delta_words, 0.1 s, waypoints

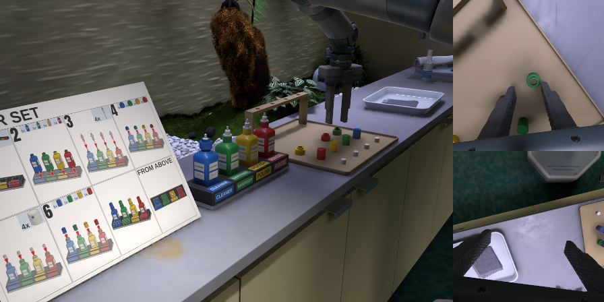R 667 150 1608, 0 100 0, -86 0 -52, 128. L 345 400 1491, 0 100 -1, 92 0 39, 44. Base. Camera 458, 0 32 95, 100 -1 0

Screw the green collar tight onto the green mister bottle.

R left 1 near 1 L right 9 down 5 away 11 tipaway 1 ccw 3 B500500500
